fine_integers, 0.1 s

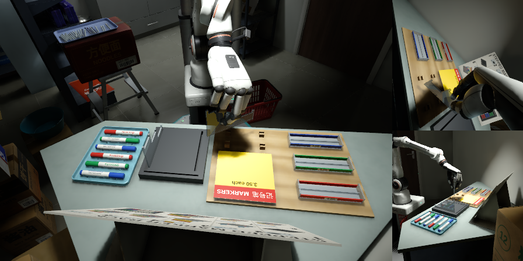R 577 27 120, 11 -25 -96, 92 40 0, 0, tips 21 56 176, 34 77 178, 9 77 178, -14 59 80, -31 59 73. Base. Camera 1128 -48 593, -73 -2 -69, 4 100 -7
57710,2665,11994,15835,24298,-2277,5,2140,5576,17638,3386,7722,17779,923,7700,17790,-1400,5867,8046,-3091,5904,7285,0,0,0

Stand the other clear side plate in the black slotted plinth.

58574,1399,11939,14151,25145,-1988,24,2225,6897,17216,3207,7133,17618,861,7028,17491,-1500,6067,7946,-3044,5909,7248,-1,-9,-2
